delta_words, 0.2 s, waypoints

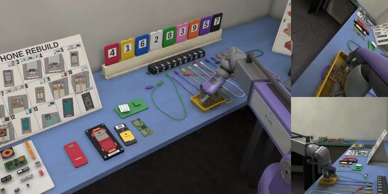R 309 849 1004, 0 100 0, -84 0 -55, 19, tips 17 21 105, 17 75 105, 6 35 84, -8 30 75, -18 30 67. Base. Camera 851, 2 63 78, 100 -3 0

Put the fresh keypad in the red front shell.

R left 1 up 7 ccw 1 open 1t500500500i500500500m500501502r500501503l500501503 B500500500
